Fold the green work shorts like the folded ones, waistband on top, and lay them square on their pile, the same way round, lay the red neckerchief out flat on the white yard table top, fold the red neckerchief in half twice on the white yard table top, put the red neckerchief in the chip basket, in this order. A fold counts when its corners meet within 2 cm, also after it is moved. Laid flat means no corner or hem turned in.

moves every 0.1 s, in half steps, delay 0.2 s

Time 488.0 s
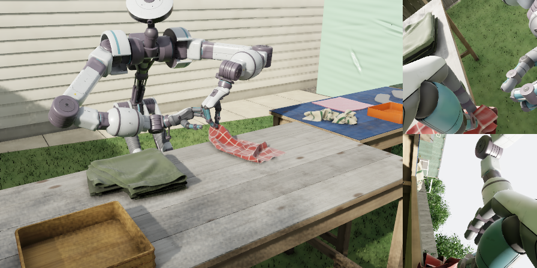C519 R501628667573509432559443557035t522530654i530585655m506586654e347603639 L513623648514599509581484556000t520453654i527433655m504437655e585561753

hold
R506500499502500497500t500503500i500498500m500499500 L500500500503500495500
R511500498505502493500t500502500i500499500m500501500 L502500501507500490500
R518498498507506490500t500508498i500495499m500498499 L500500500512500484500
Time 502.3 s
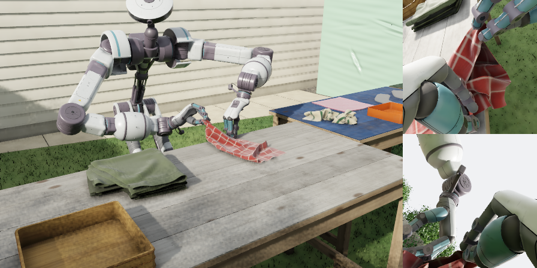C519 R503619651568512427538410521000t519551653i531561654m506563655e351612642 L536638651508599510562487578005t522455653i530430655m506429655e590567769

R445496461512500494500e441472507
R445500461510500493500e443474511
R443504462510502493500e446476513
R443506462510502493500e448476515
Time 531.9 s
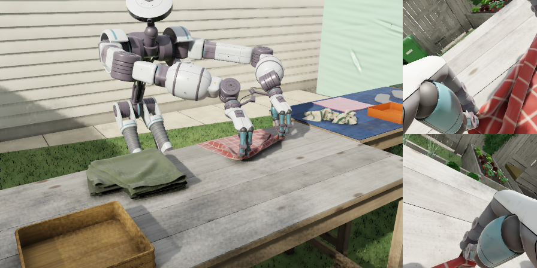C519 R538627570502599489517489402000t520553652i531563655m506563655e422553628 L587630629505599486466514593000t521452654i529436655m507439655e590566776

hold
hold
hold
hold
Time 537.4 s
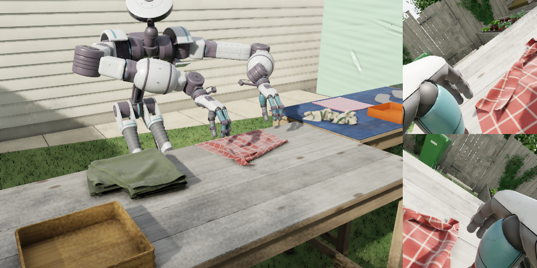C519 R516619603516595473547468417068t521514653i530602654m506602654e385546622 L580619654511595469468532589068t521487654i530398655m506398655e592564805

R445518584487484491500e444524502 L472514564486500495500
R445520581485484490500e448534505 L470516562482500494500
R448522576482486487500e450540504 L472518561477500491500
R452526571478488482500e457552506 L472522561473500490500
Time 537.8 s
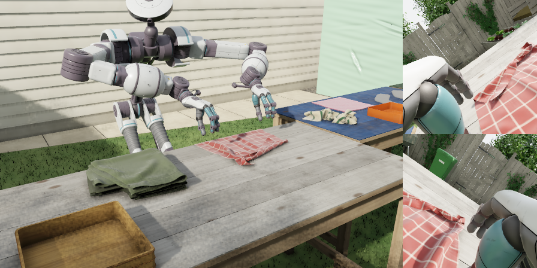C519 R505621620525591466553458426068t521514653i530602654m506602654e373549622 L574621666514591460470542586068t521487654i530398655m506398655e590564819

R457526568476488478500e464560509 L474524558471502489500
R458528563476490478500e466566510 L472528556470502491500
R459530562477490477500e469568512 L475530553468500490500
R460532557476490475500e472568515 L475532553468500490500
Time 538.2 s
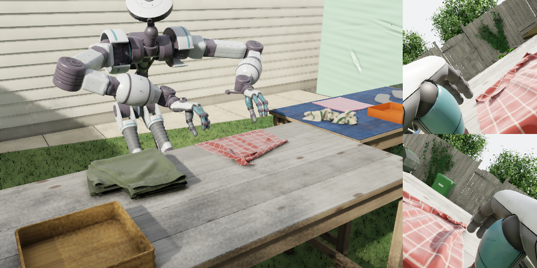C519 R496625633539580455552441439068t521514653i530602654m506602654e364559623 L569625677519580444474560576068t521487654i530398655m506398655e586564833

R465534553476490475500e477568515 L476534547466502488500
R470534545473490476500e484566516 L481534541466502488500
R476536534473490476500e490560515 L484536533466502488500
R482536522474492474500e493562517 L492534521466500488500
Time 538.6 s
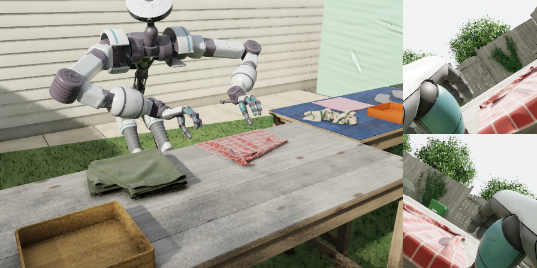C519 R489630644554565446545424453068t521514653i530602654m506602654e359572626 L563630687524564427479577560068t521487654i530398655m506398655e583565839

R488536514474494474500e489572522 L498534513465500487500
R493536507474496474500e490580527 L503534507465498487500
R494536505475498473500e504574525 L501536506465498487500
R495534504474500471500e517566522 L502534504465500487500
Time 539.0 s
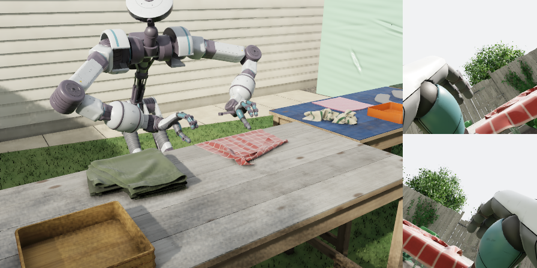C519 R486635648566544439532410471068t521514653i530602654m506602654e356584629 L562635691528543414486590541068t521487654i530398655m506398655e583572837

R498532503475500473500e513568526 L502534504465500487500
R499530502479500475500e506568529 L503530502468500490500
R497526500481500479500e507554525 L499524502474498491500
R497518500484500484500e506540519 L500516500480498493500
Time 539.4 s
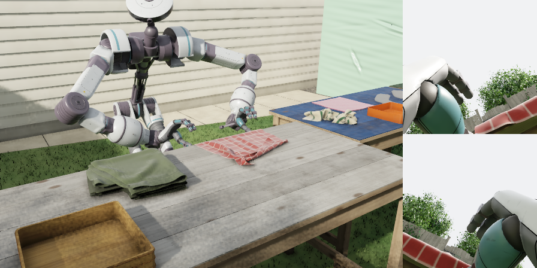C519 R486640649572520434515402487068t521514653i530602654m506602654e358598634 L562641692530519407494598518068t521487654i530398655m506398655e582585831

R500510500491500489500e502528514 L500512500486498495500
R499506502496500495500e499516509
hold
hold
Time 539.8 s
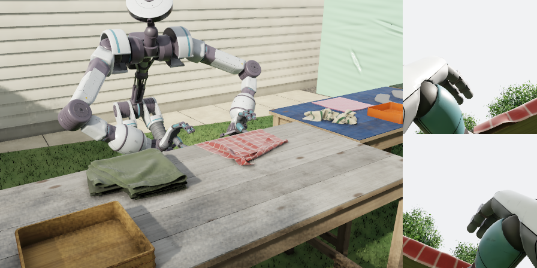C519 R485643649574506433505400496068t521514653i530602654m506602654e358607638 L562643692531505405498600505068t521487654i530398655m506398655e580594825

hold
R509506484 L503500485
R516510470 L507502473
R522512459 L511502464
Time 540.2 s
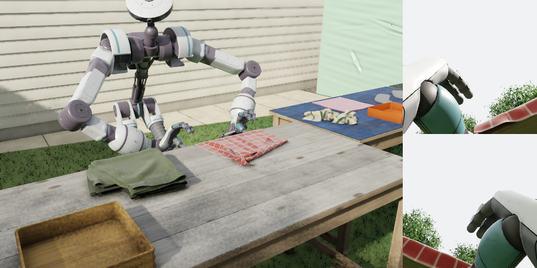C519 R485643649574506433504400496068t521514653i530602654m506602654e358608639 L562643692532505405498600505068t521487654i530398655m506398655e580595825

R523512457e516496494 L511504464
R523508457e519494494 L512502466
R522504459e517492493 L512502469
R517502466500500500500e513494495 L511500474
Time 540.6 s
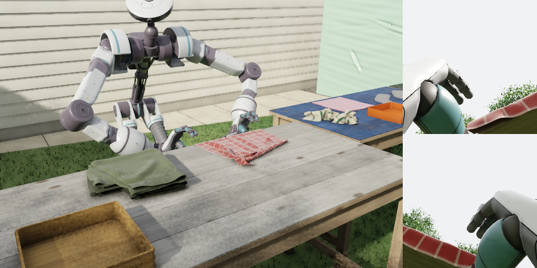C519 R489645641574505433504400497068t521514653i530602654m506602654e361608638 L564644685532505405498600505068t521487654i530398655m506398655e580597821

R515500472 L509500480
R511496481 L506498485
R509494487 L504498491
R505490493 L501496496
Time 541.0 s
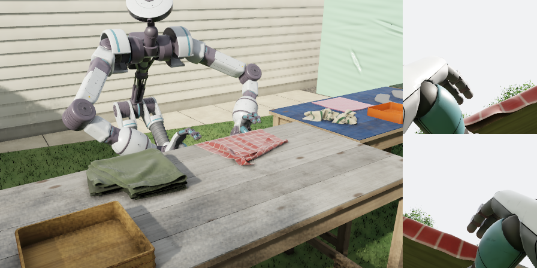C519 R493645634574505433504400497068t521514653i530602654m506602654e363606637 L566644680532505405498600505068t521487654i530398655m506398655e580599818

R501488498 L500496500
R497488500 L500494500
R498490503 L500492500
R497490505 L500492500
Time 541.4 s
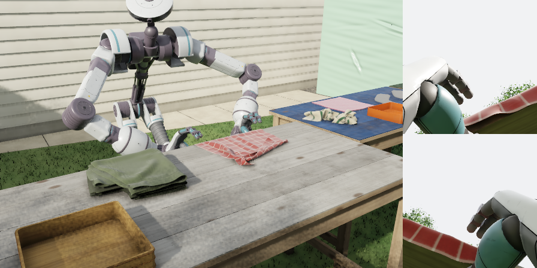C519 R494643633574505433504400497068t521514653i530602654m506602654e363605636 L566643679532505405498600505068t521487654i530398655m506398655e580599817

R496492509 L499492502
R494494508 L499492502
R496494509 L499492502
R494492508 L499492502
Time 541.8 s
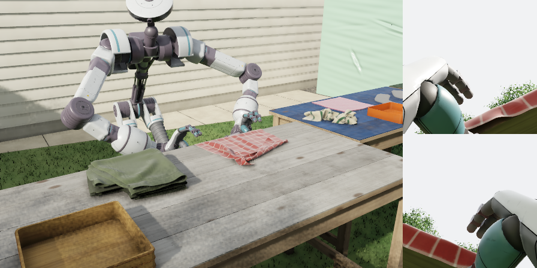C519 R493642634574505433504400497068t521514653i530602654m506602654e362605636 L566641679532505405498600505068t521487654i530398655m506398655e580598818

R496488509e498492496 L499492502
R497488505 L500490503
R499488504 L500490503
R499488502 L499490502
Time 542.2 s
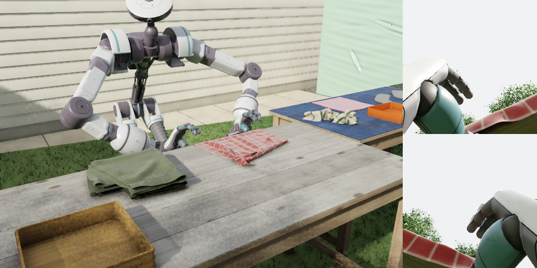C519 R492640636574505433504400497068t521514653i530602654m506602654e361604636 L566640679532505405498600505068t521487654i530398655m506398655e581597819

R499488502 L499492502
hold
R500498500 L500498500
hold
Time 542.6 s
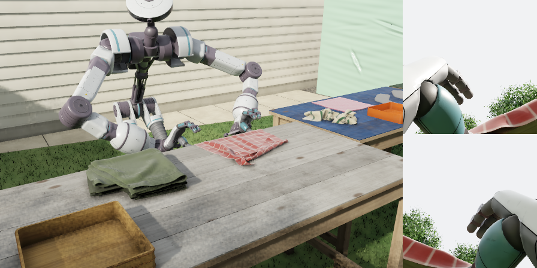C519 R492638636574505433504400496068t521514653i530602654m506602654e360603636 L566638680532505405498600505068t521487654i530398655m506398655e581596820

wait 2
R500502500t500504500i500496500m500497500 L500502500t500495500i500503500m500504500
R500504500t500506500i500495500m500495500 L500504500t500493500i500505500m500506500
R500504500i500495500
R500504500t500504500i500495500m500495500 L500504500t500495500i500505500m500506500
Rt500504500i500495500m500495500 L500504500t500501500i500506500m500506500
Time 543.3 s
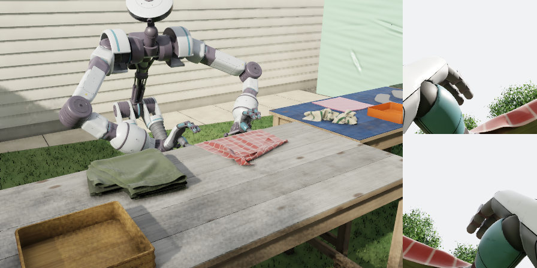C519 R492638636574505433504400497063t522516653i530599654m506600654e360603636 L566638680532505405498600505062t521483654i530400655m506401655e581596820

R500504500i500495500m500495500 L500504500m500506500
R500504500t500503500i500495500m500495500 Li500506500m500506500
R500504500t500498500i500495500m500495500 L500504500i500506500m500506500
R500504500i500495500m500495500 L500504500i500506500m500506500
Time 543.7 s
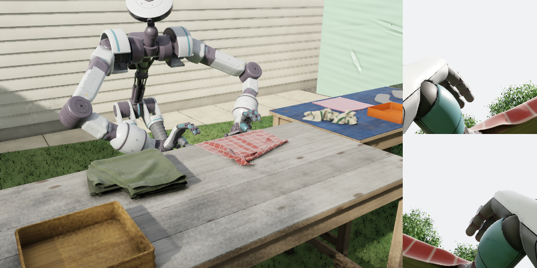C519 R492638636574505433504400497052t522521653i529593654m506594654e361603636 L566639680532505405498600505053t521481654i530407655m506408655e581597819

R500504500i500495500m500495500 L500504500i500506500m500506500
R500504500i500495500m500495500 L500504500i500506500m500506500
R500504500i500495500m500496500 L500504500i500506500m500506500
R500504500i500495500m500495500 L500504500i500506500m500506500
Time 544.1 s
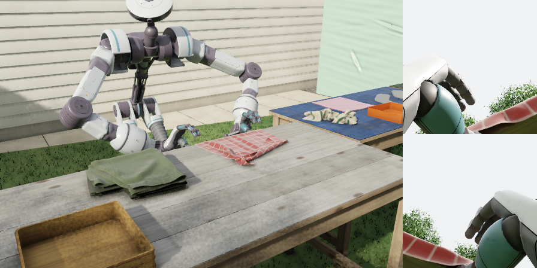C519 R492639636574505433504400497048t521519653i529587654m506588654e361604636 L566639680532505405498600505047t521482654i530414655m506415655e581597819

R500504500i500495500m500496500 L500504500i500506500m500506500
R500504500i500495500m500495500 Li500507500m500506500
R500504500i500495500m500495500 L500504500i500507499m500506499
R500504500i500495500m500495500 L500504500i500507499m500506499
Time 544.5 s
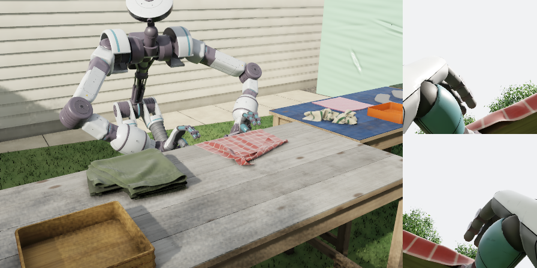C519 R492640636574505433504400497042t521519653i529581655m506582654e361604636 L566640680532505405498600505040t521482654i530421655m506423655e580598819

R500504500i500495500m500495500 L500504500i500506500m500506500
R500504500i500495500m500495500 L500504500m500505500
R500504500i500495500m500495500 L500504500i500505500m500505500
Ri500495500m500495500 L500504500t500490499i500502499m500501499
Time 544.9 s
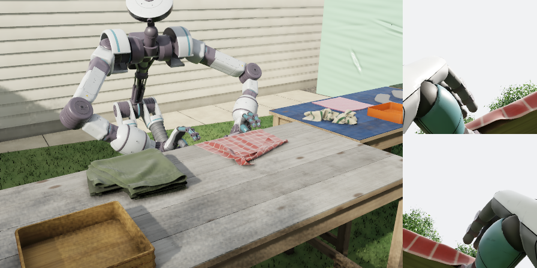C519 R492641636574505433504400497036t522519653i529575655m506576654e361605636 L566641680532505405498600505032t521482654i530430654m506430654e580598819

R500502500i500495500m500495500 Lt501480497i499508497m500504498
R500502500i500495500m500495500 L500502500t500491500i500502500m500502500
Ri500494500m500495500 Lt500495500i500502501m500502501
Ri500494500m500495500 Lt499502501i500501501m500503501
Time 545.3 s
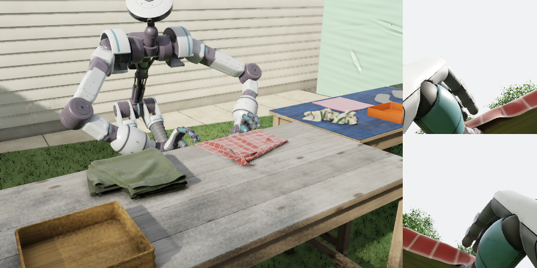C519 R492641636574505433504400497030t522519653i529569655m506570654e361605637 L566642680532505405498600505019t522474653i530435654m506434654e580598819

Ri501494499m500495500 Li500504500m500504500
Rm500495500 Lt501486498i500507497m500504498
Rt501518498i500492497m500497498 Lt500495500i500501500m500501500
Rt502530495i499486494m501493496 Lt500493500i500500501m500501500
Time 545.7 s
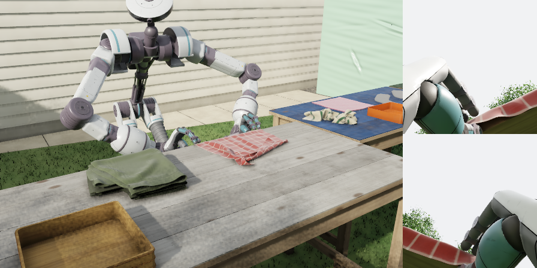C519 R492642636574505433504400497024t522519653i530562655m506564655e361605637 L566642680532505405498600505012t521470653i530437655m506438655e580598819

Rt503537491i498481491m501490494 Lt501488498i500503499m501504499
Rt502528492m501489495 Lt502475493i499514494m501508496
Rt502528492i499490495m501488495 Lt503465488i499519491m501511494
hold
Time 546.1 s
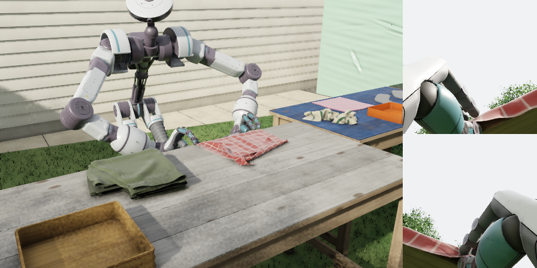C519 R492642636574505433504400497003t522533652i530551650m506563654e361605637 L566642680532506405498600505006t522466654i530441654m506439655e580598819

Rt502530491
Lt504465488i500509495
Rt502531490
Lt504465488
hold
R501490498502500501500e502490494 L503488500502500501500t504465488
